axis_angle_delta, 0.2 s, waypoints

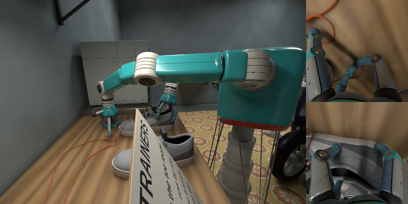R 370 172 54, 9 39 -92, -99 16 -3, 92, tips 0 -57 123, 59 0 123, 0 48 123, -54 0 123. L 616 297 6, 0 2 -100, 78 63 1, 0, tips 0 6 112, 93 0 111, 0 -7 112, -92 0 112. Base. Camera 100 817 364, 43 -85 -30, -89 -45 -3

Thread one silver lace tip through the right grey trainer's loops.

right position: 0.0 0.0 -0.1; rotation: 0.29 0.95 -0.12 0.5; gripper: 7.7; thumb: 0.0 3.7 -0.6; index: -4.6 -1.2 -0.9; middle: -0.3 -3.5 -0.9; ring: 4.8 -1.1 -1.4
left position: 0.0 0.1 0.8; gripper: 0.0; thumb: 0.0 -0.7 -0.4; index: -0.4 0.0 0.3; middle: 0.0 1.2 -0.8; ring: -0.1 0.0 0.0
base: 0.0 0.0 0.0
